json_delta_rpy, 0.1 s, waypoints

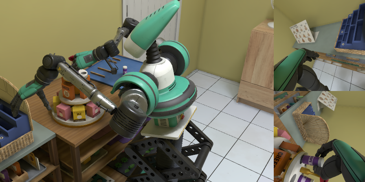R 452 93 1061, 76 -29 -58, 35 94 0, 21, tips 15 30 124, 24 65 125, 6 65 125, -10 43 56, -22 42 51. L 359 491 1088, -1 0 -100, -81 -59 1, 96, tips 15 12 123, 21 -106 124, 4 -106 125, -13 -107 122, -28 -104 102. Base. Camera -412 1175 1753, 38 -77 -52, -89 -45 2

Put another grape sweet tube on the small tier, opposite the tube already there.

{"right": {"position": {"x": 7.1, "y": -3.4, "z": -7.9}, "rotation": {"roll": 1.2, "pitch": 4.1, "yaw": 0.9}, "grip": 0.07, "thumb": {"thumb_x": 1.8, "thumb_y": 21.0, "thumb_z": -7.4}, "index": {"index_x": -1.5, "index_y": -11.1, "index_z": -3.2}, "middle": {"middle_x": -0.5, "middle_y": -11.3, "middle_z": -4.4}, "ring": {"ring_x": 0.4, "ring_y": -1.2, "ring_z": 0.8}, "little": {"little_x": 0.4, "little_y": 0.0, "little_z": 0.0}}, "left": {"position": {"x": 0.9, "y": 0.1, "z": -0.6}, "rotation": {"roll": 0.2, "pitch": -0.3, "yaw": -0.2}}}
